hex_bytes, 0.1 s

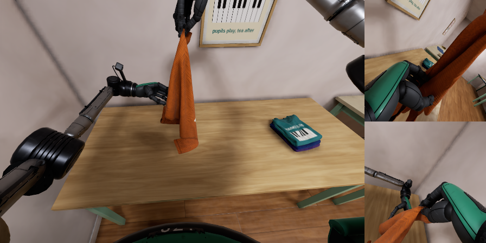R 3 99 464, -31 95 1, -90 -29 33, 0, tips 13 45 123, 23 51 126, 5 54 127, -12 47 122, -28 49 109. L -64 336 460, 76 30 -58, -61 1 -79, 35, tips 15 -22 124, 21 -72 125, 4 -72 125, -12 -73 122, -27 -75 109. Base. Camera 708, 0 71 70, 100 0 0

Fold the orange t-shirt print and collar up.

8008008007ED7DB8ABFFF8008008008008008008008008008008008008008008007FB7FD7F6800800800A15800800800800800800800800800800800800800800800800800800
